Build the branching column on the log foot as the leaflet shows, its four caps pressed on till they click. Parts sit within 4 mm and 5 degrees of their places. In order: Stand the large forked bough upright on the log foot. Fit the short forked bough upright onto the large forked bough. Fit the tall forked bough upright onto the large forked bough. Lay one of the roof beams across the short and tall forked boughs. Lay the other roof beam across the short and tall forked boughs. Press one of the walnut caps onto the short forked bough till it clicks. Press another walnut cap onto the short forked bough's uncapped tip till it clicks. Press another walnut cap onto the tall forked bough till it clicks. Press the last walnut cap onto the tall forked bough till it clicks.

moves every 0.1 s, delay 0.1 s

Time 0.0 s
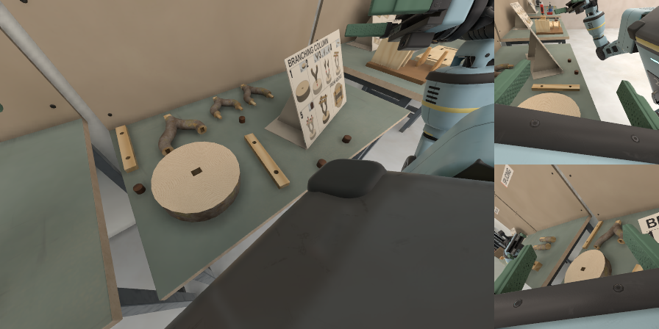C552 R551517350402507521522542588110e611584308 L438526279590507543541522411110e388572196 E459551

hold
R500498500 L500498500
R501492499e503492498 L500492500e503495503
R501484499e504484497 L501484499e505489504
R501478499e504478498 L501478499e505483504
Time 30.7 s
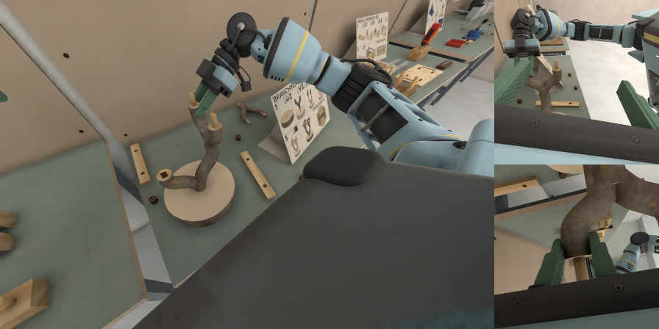C552 R464564348439564454559499420031e567548346 L432527286590507543541521411110e388575205 E459551

R501498500 L488499500492486501500
R509491506 L483498500490481502500
R517483512502499500500 L480498500488478501500
R521483514508494499500 L478498499486476501500
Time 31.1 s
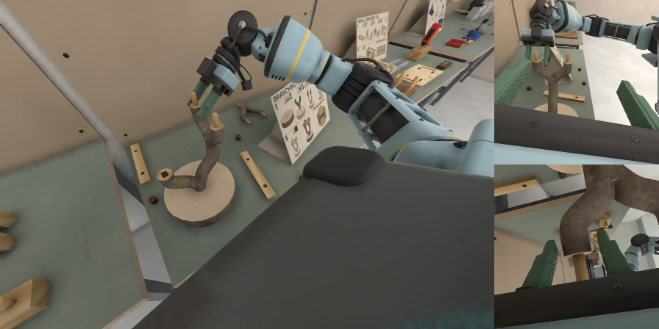C552 R467562350439565454560500420050e569547346 L427526286579514560559512420110e383570195 E459551

R520487513515489498500 L477499499486475502500
R517491511520486498500 L476499498486474502500
R515495510522485497500 L475499497486474501500
R515496509522485497500 L475498497486475501500
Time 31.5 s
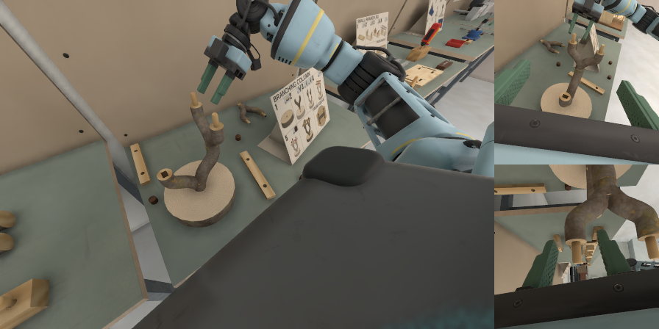C552 R475556355448576462572516433050e569542346 L416526286550531581585499447110e379557182 E459551

R514496509522485497500 L475498497486475501500
R514496510523485497500 L476499495485475502500
R514495510523485497500 L476499494485475502500
R514495510522485497500 L475498494486474502500
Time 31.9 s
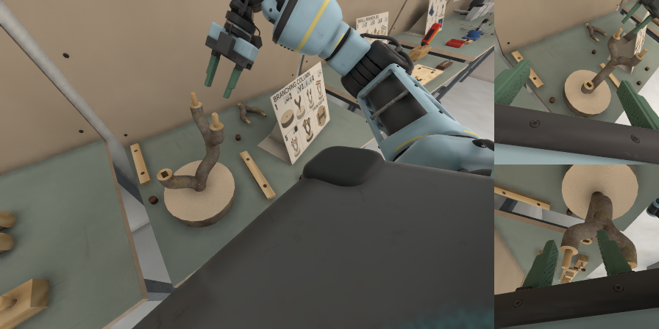C552 R482555359458589480586531460050e570538345 L406525284518550585598493483110e377545181 E459551

R514495510522485497500 L476498494486475501500
R513495510522485497500 L478499493486476501500
R513494510522485497500 L479499493487477502500
R512493510523484497500 L483498494490481502500
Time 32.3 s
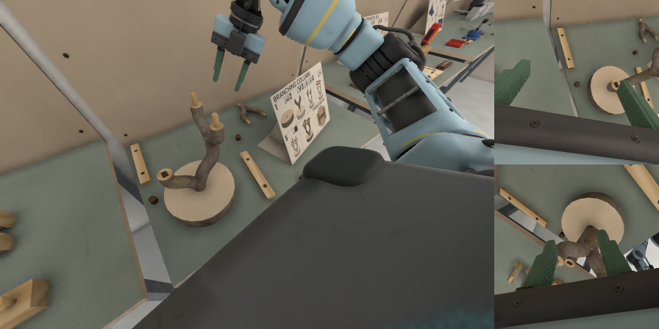C552 R488552364465593502593535492050e574535344 L395525281486567573597496522110e377535187 E459551

R512493510523484497500 L487498495492486501500
R512493510522485497500 L493499497495492500500
R512493510522485497500
R512492510522485497500
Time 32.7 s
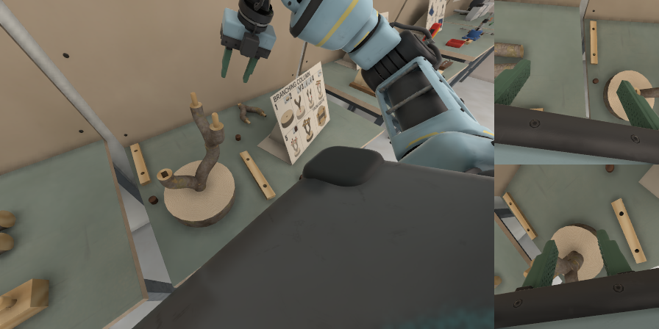C552 R493549368466590526592528526050e581535343 L391524280473573563592500539110e378531190 E459551

R512492509522485497500
R511492509521486497500
R510493508519487498500
R508494507516489498500
